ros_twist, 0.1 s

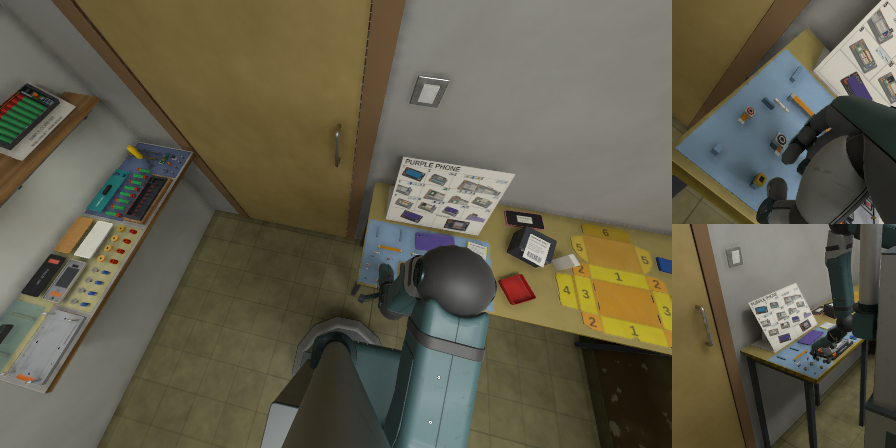R 70 420 27, 1 0 -100, 4 100 0, 9, tips 18 30 107, 18 64 108, 6 44 74. Base. Head 100 66. Camera -71 232 908, -7 40 -91, 98 18 0

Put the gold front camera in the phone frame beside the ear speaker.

twist: {linear: {x: -0.019, y: -0.001, z: -0.029}, angular: {x: 0.00, y: -0.01, z: 0.08}}
gripper: {position: 0.009}
thumb: {thumb_x: 0.000, thumb_y: 0.000, thumb_z: 0.000}
index: {index_x: 0.000, index_y: 0.000, index_z: 0.000}
middle: {middle_x: 0.000, middle_y: 0.000, middle_z: 0.000}
cmd_vel: {linear: {x: 0.000, y: 0.000}, angular: {z: 0.00}}
head: {pan: 0.00, tilt: 0.00}
